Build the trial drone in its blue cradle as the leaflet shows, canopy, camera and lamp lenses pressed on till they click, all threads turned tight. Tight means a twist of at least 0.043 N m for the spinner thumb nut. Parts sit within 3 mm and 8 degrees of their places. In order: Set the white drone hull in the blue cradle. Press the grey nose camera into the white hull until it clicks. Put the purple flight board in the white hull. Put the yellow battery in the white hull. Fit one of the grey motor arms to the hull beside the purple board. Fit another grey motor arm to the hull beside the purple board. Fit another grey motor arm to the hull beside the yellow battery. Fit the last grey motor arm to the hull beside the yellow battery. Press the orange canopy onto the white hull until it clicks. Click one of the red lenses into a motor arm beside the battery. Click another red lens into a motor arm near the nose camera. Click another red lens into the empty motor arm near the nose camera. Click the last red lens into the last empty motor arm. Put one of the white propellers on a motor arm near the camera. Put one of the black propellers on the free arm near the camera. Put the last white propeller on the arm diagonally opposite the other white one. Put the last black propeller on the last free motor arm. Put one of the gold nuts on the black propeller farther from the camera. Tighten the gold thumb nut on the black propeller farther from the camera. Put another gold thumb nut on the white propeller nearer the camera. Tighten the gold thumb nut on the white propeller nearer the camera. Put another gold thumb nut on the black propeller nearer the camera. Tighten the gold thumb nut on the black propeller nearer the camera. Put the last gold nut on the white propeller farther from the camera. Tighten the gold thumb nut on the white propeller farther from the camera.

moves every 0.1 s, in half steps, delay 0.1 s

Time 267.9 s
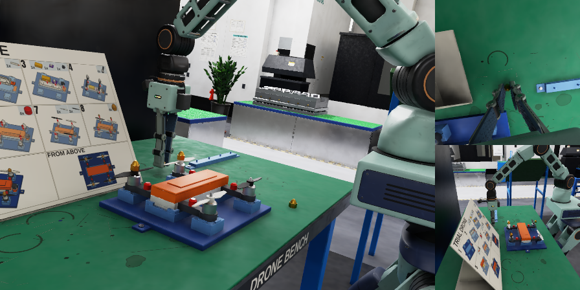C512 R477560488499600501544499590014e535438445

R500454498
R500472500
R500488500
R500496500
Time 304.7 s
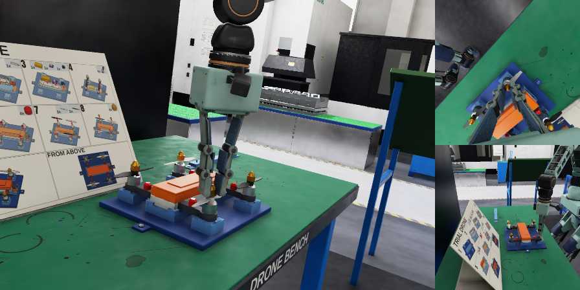C512 R507549407500600501411500454014e578430419

R500500500502578500500
R500500500502598500500
R500502500502604502500
R500502500500606502500
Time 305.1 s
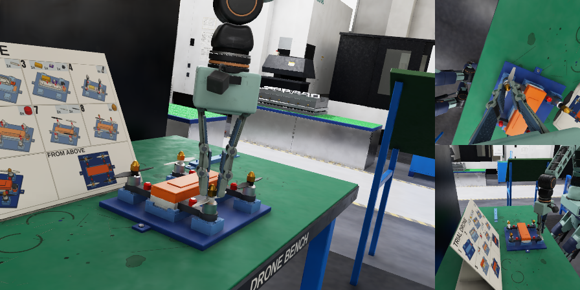C512 R507549407500600501401500511014e579430414

R500502500500608500500e504504465
R500502500500608500500
R500502498502608500500
R500502500500606500500
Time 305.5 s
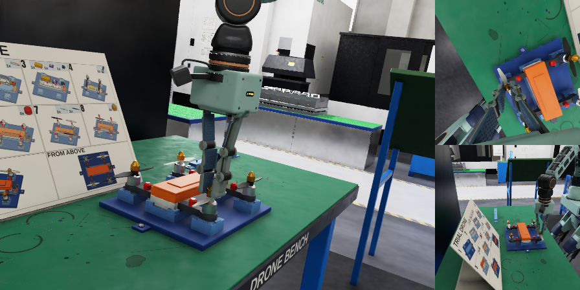C512 R507549407500600501441499581014e580431406

R500502500500606500500
R500502500500608500500e504512465
R500502500500608500500
R500502500502606500500
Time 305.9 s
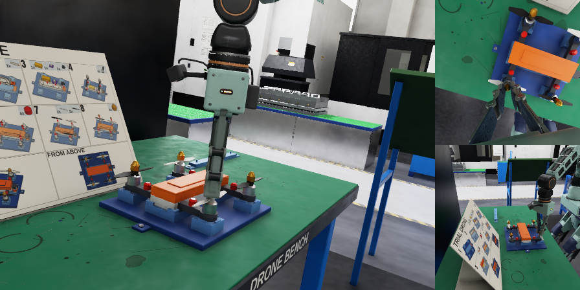C512 R507549407500600500518500598014e581433400

R500502500502608500500
R500502500500608500500e504514463
R500502500500606500500
R500502500500608500500
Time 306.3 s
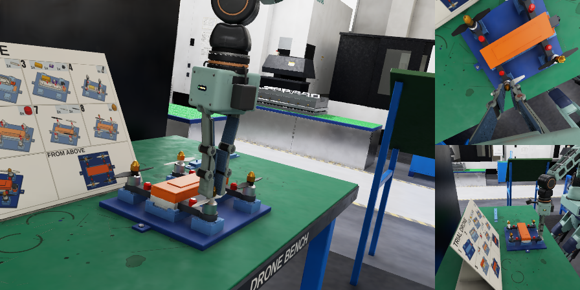C512 R507549407500600500585500553014e581436392

R502502500502608500500
R500502500502608500500
R500502500500606500500e504522463
R500502500500600500500
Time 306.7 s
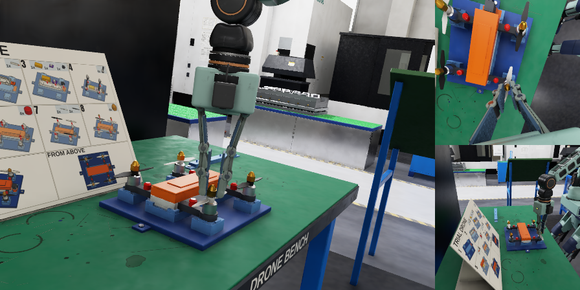C512 R507549407500600500596500474014e582440385

R500502500500588500510
R500502500500552500508
R500500500502518500500
hold
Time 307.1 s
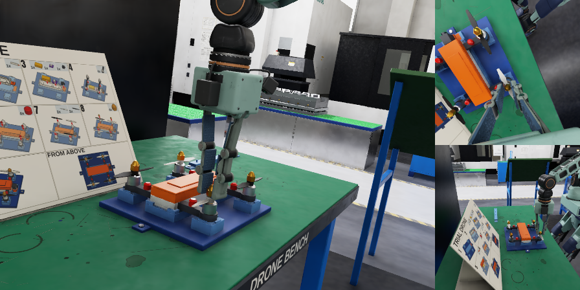C512 R507550407499600500570500429023e583442381

hold
hold
R500500500500456500500
R500500500498414500500
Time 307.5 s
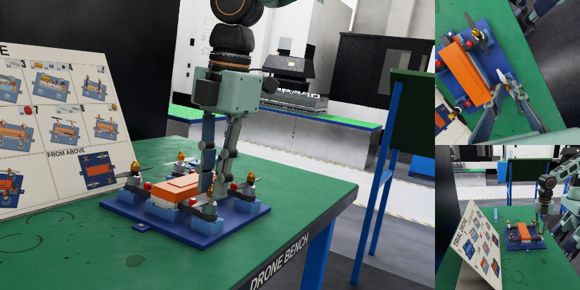C512 R507549407500600500573501432023e583442382

R500500502498394500500
R500500500500386500500e497482531
R500500498500384500500
R500500498500382500500
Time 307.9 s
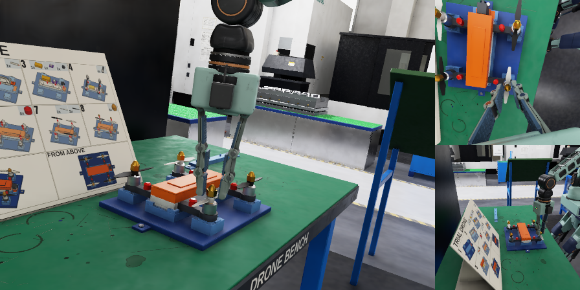C512 R507550407500600500600500508023e582437390

R500500502500384500500
R500498500500386498500
R500498500500384498500e495490529
R500500500500384500500
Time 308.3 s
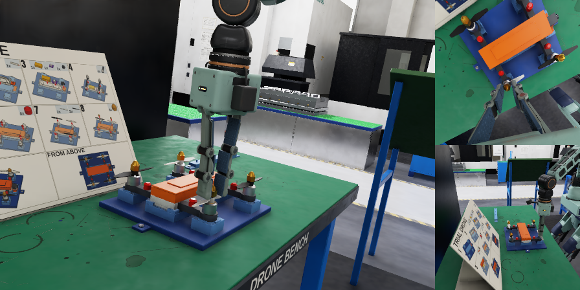C512 R507549407500600500557499582023e581434398

R500502500498384500500
R500500500498382500500
R500500500500384500500
R500500500500384500500e496494527
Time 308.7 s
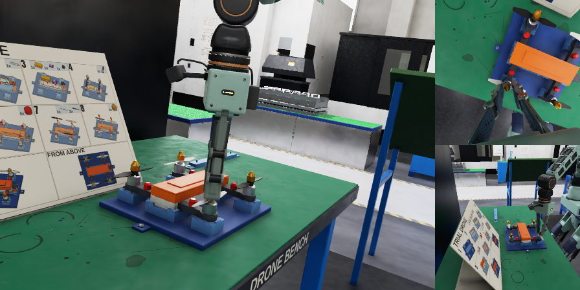C512 R507550407500600501470500596023e580431406

R500498500500386500500
R500500500500384500500
R500500502500384500500
R500500500500384500500
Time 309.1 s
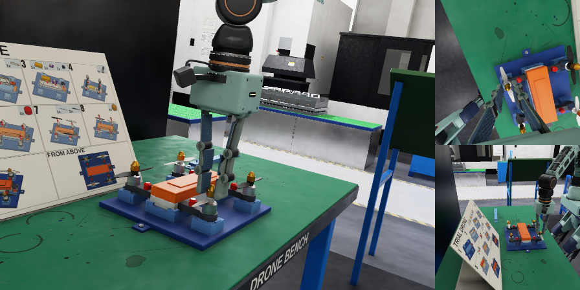C512 R507550407500600501407499537023e579430413

R500500500500382500500
R500500500500384500500e495500529
R500500500500384500500
R500498498500386500500
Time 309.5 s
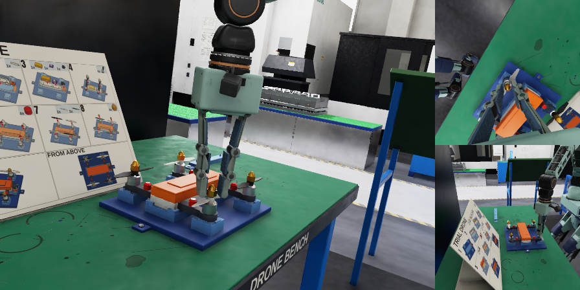C512 R507550407499600501413500451023e578430420

R500498500500392500500
R500500500500404498488
R500502500500442498500e496502513
R500500500498482500500
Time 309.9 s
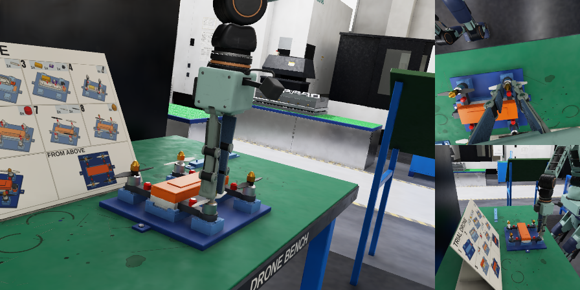C512 R507549407500600501471501404016e577430426

R502500500
R500500500
hold
hold
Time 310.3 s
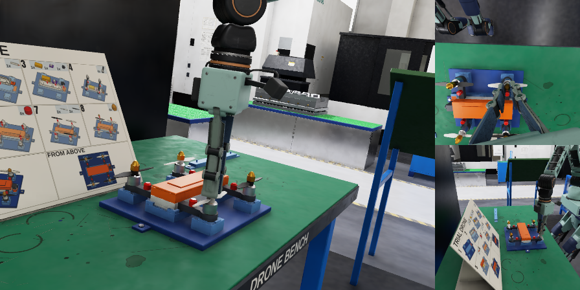C512 R507549407499600500474500404014e577430426

hold
R500500500500542500500
R500502500500586500500
R500502500502606500500
R500502500502612500500
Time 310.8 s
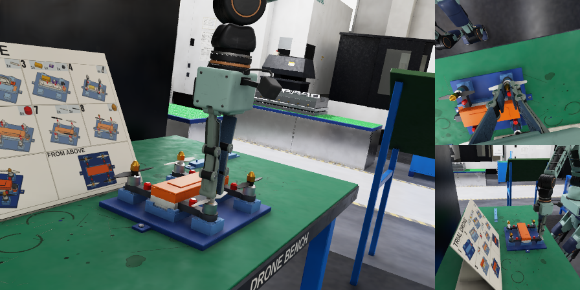C512 R507549407499600500436500423014e578430422

R500502500500614500500e506500463
R500502500500618500500
R500502500502616500500
R500502500502616500500
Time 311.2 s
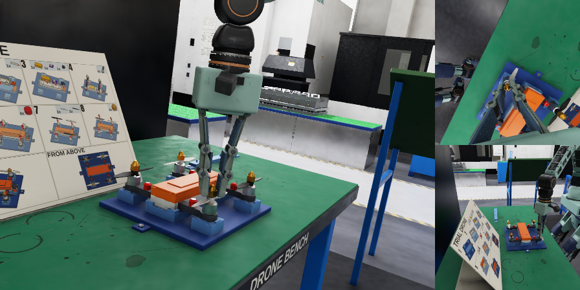C512 R507549407500600501400500501014e579430414

R500502500500616500500
R500502500500616500500e504506463
R500502500500616500500
R500502500502616500500
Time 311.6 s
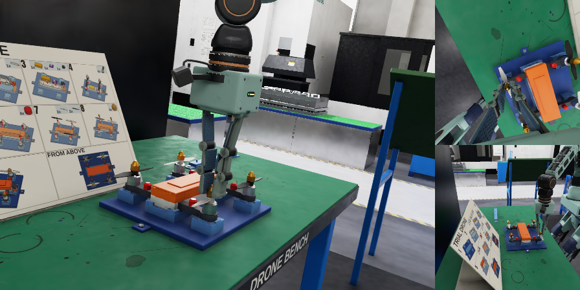C512 R507549407500600500438500579014e580431407

R500502500502616500500
R500502500502618500500
R500502500500616500500e504512461
R500502500500616500500
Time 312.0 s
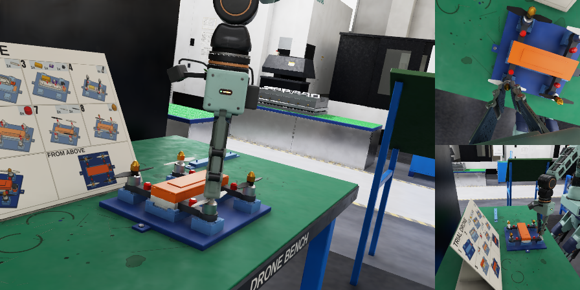C512 R507549407501600500523500597014e581433399

R500502500502616500500
R500502500502616500500
R500502502500616500500
R500502502500618500500e505520461
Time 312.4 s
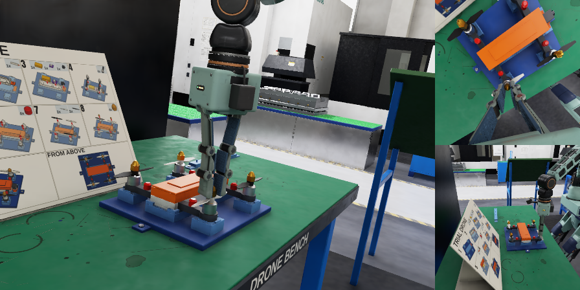C512 R507549407500600500590500544014e581436392

R500502500502618500500
R500502498502616500500
R500502500500610500500
R500502502500596500510
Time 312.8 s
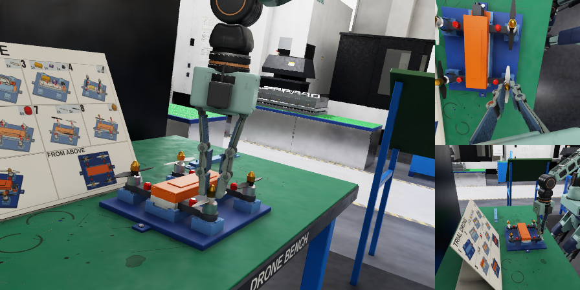C512 R507549407500600500591500458014e582441384

R500502500502558500508
hold
hold
hold
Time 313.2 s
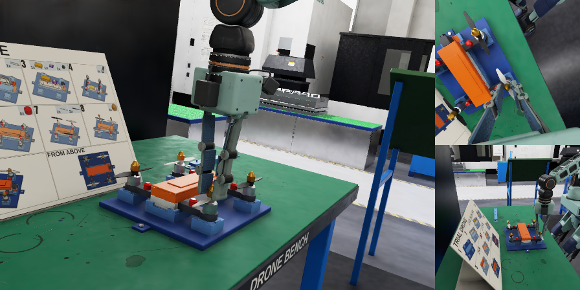C512 R507550407500600500570500429023e583442381

hold
R500500500500458500500e499494508
R500500500500414500500
R500500500498394500500
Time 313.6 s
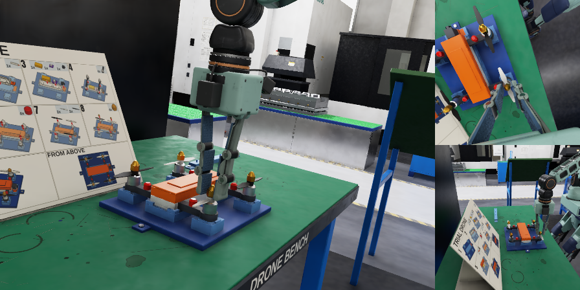C512 R507550407500600500589501455023e582441384

R500500500498388498500
R500498500500384500500e495484531
R500498500500382500500
R502500500500384500500
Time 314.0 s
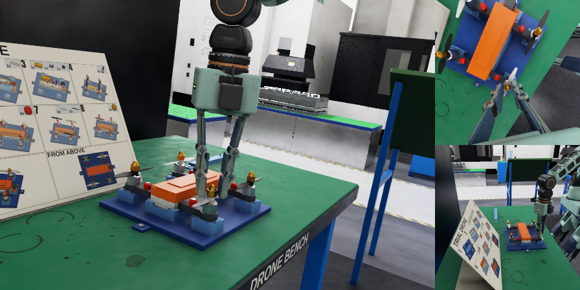C512 R507550406500600500592500539023e582436391

R498500502500382500500
R500500502500384500500
R500498500500384498500e495490531
R500500500500382498500
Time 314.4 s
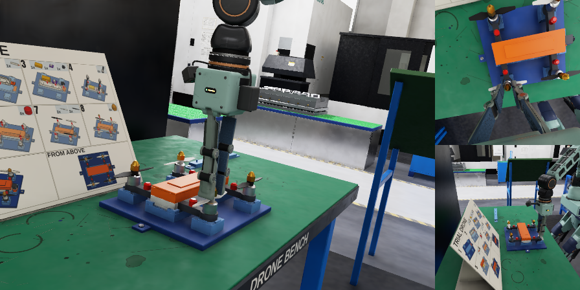C512 R507550407500600501526499597023e581433400

R500500498498386500500
R500500500498384500500
R500500500500384500500e497494529
R500500500500384500500
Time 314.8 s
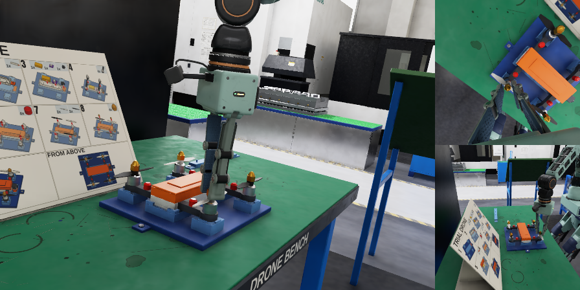C512 R507550407500600501442499581023e580431407

R502500500500382500500
R500500502500384500500
R500500500500384500500
R500500500500384500500e494498527
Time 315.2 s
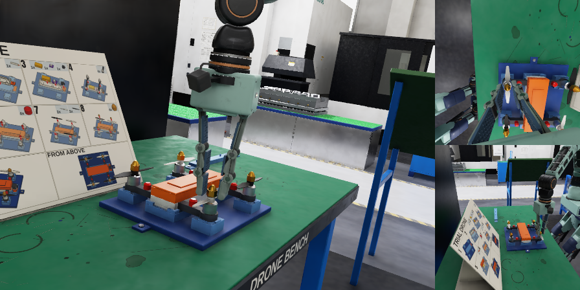C512 R507550407499600501400499505023e579430415

R500500500500384500500
R500500500500384500500
R498500500500386500500
R498498500500390498500
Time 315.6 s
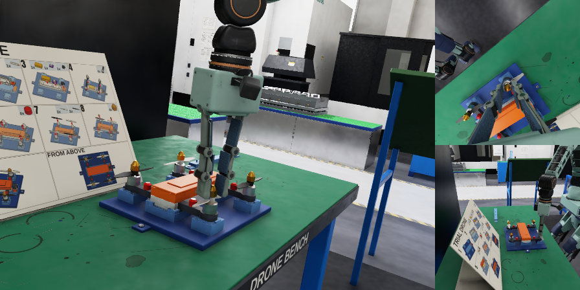C512 R507550407499600501434500425023e578430422

R500500500500406498488e496502525
R500500500498442500500
hold
R500500500500498500500
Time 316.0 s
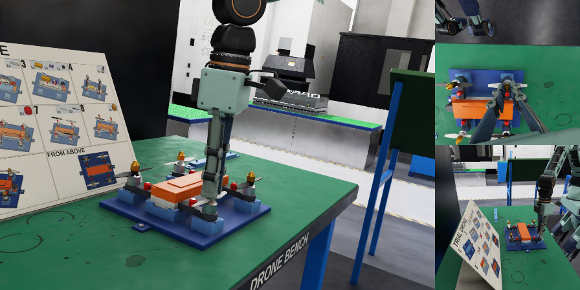C512 R507550407499600500474500404015e577430426

hold
hold
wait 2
R500500500500542500500
R500500500500586500500
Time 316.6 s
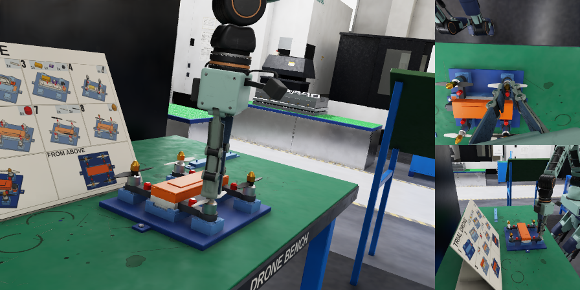C512 R507550407499600501470500405014e577430425

R500500500500608500500
R500500500500612500500
R500502500500614500500e505500461
R500502500502616500500
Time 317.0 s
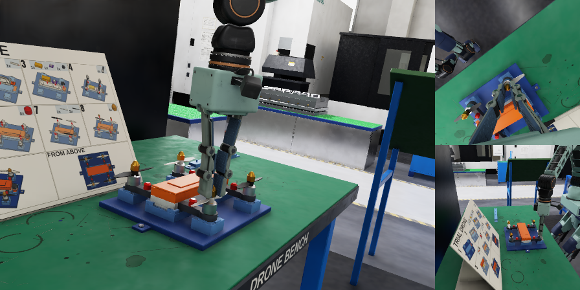C512 R507550407499600500410500457014e578430418

R500502500502616500500
R500502500500618500500
R500502500500616500500
R500502500502616500500e504508463
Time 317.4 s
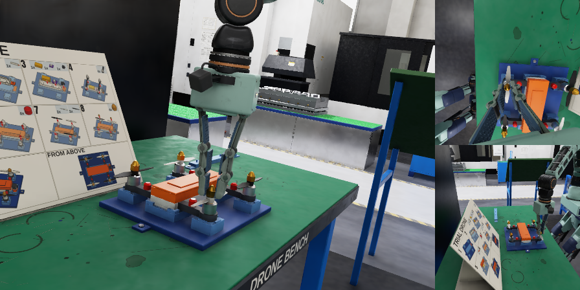C512 R507550407500600501410499544014e579430411

R500502500502616500500
R500502500500618500500
R500502500500616500500e504508463
R500502500500616500500
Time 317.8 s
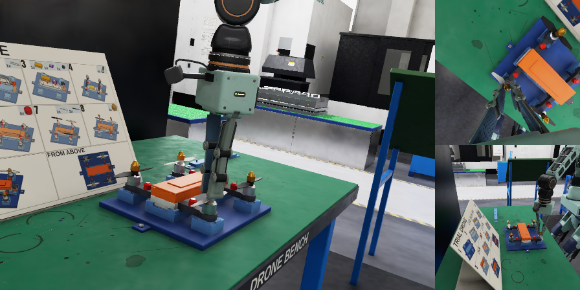C512 R507550407500600500478500598014e580432403

R500502500500616500500
R500502500500616500500
R500502500502618500500e505516461
R500502500502616500500
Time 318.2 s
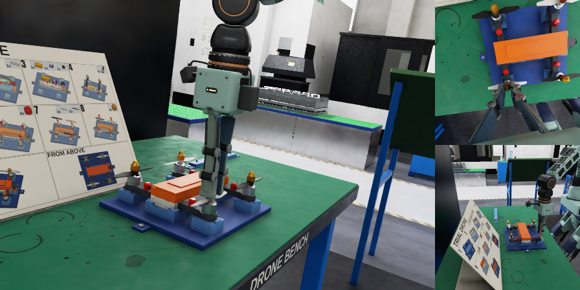C512 R507550407500600500563500578014e581435395

R502502500500616500500
R500502500500614500500e504520461
R500502500500616500500
R500502500502614500500
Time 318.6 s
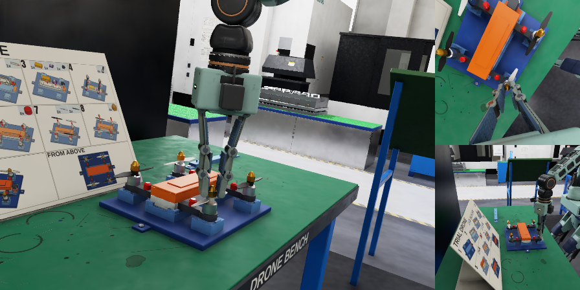C512 R507550407500600500600500500014e582439387

R500502500500610500500
R500502500500594500510
R500502500502558500508e502516477
hold
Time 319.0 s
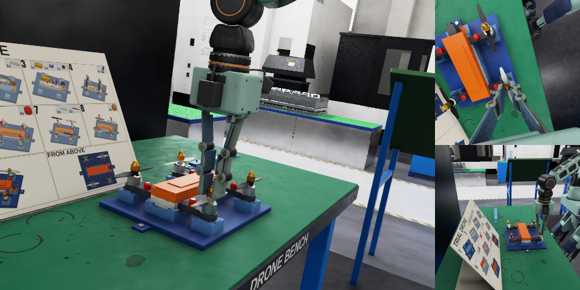C512 R507550407500600500573500431020e583443381

R500500500500502500500
hold
hold
hold
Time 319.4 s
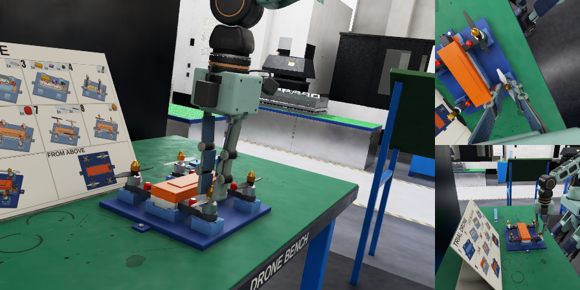C512 R507550407500600500570500429023e583443381

R500498500500458500500
R500498500500416500500
R500500500500398500500e497482529
R500500500500392500500
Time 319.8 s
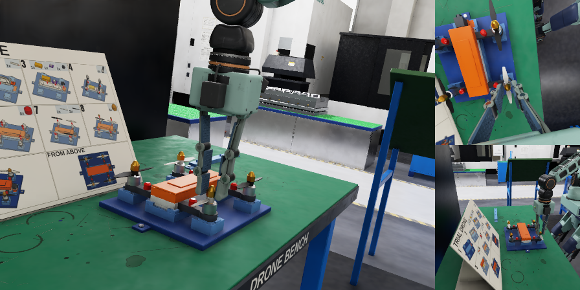C512 R507550407500600500596500472023e582440385

R500500500500388500500
R500500502500386498500
R500500500500388498500e495486531
R500498500498388500500
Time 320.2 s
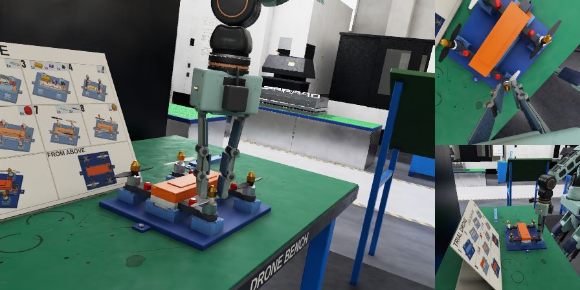C512 R507550407500600501584499555023e581436393

R500500500498388500500
R500500500500386500500
R500500500500386500500e496490527
R500498500500388500500
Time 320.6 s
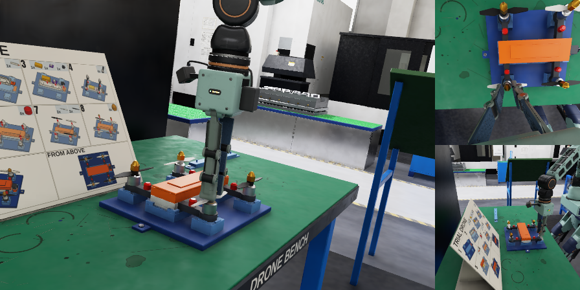C512 R507550407500600501513499599023e581433401

R500500500500386498500
R500500500500388498500
R500500500500388500500
R500500500498388500500
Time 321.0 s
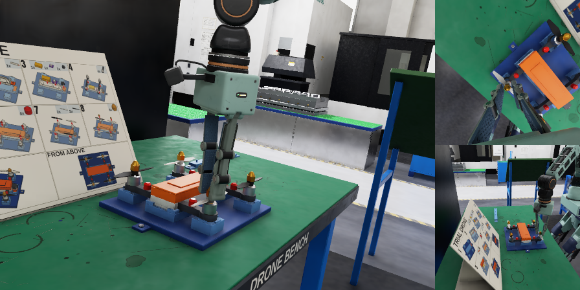C512 R507550407500600501433499574023e579431408

R500500500500388500500e497496529
R500500500500390500500
R502500500500394500500
R500500502500408500488
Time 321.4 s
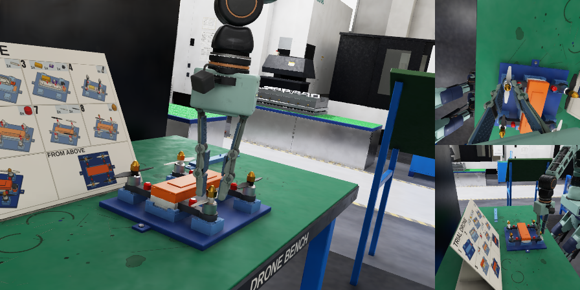C512 R507550407500600501400500499023e579430415

R500500500500446500500
R500498498500482500500
hold
R500500500
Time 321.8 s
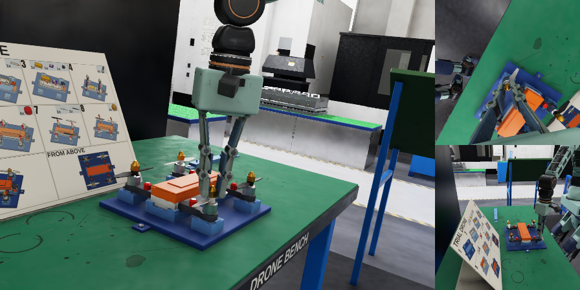C512 R507550407499600501403500474015e578430417

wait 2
R500500500500538500500e501500484
R500500500500578500500
R500500498500596500500
R500500500500604500500
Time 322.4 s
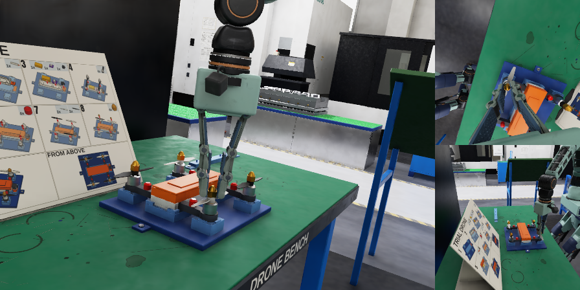C512 R507550407500600501401500513014e579430413

R500502500500606500500e505506467
R500502500500606500500
R500502500500604500500
R500502500500606500500
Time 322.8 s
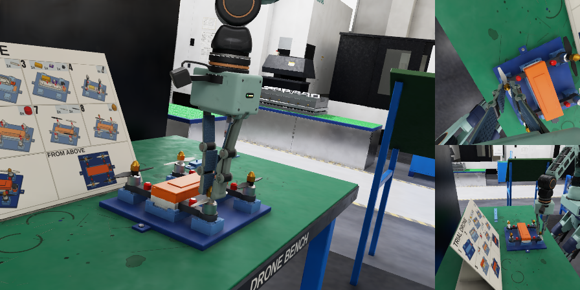C512 R507550407500600501441500581014e580431406

R498502500500606500500
R498502500502608500500e504510463
R500502500502606500500
R500502500500606500500
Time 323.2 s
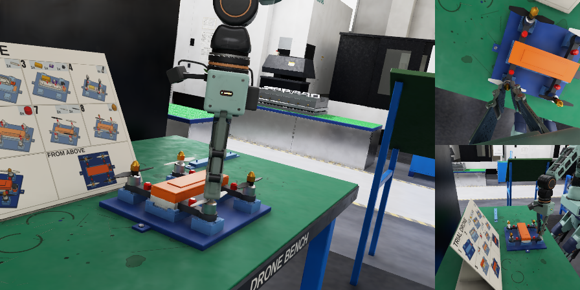C512 R507550407501600500518499598014e580433399

R500502500500606500500e504514465
R500502500502608500500
R500502500502608500500
R500502502500606500500
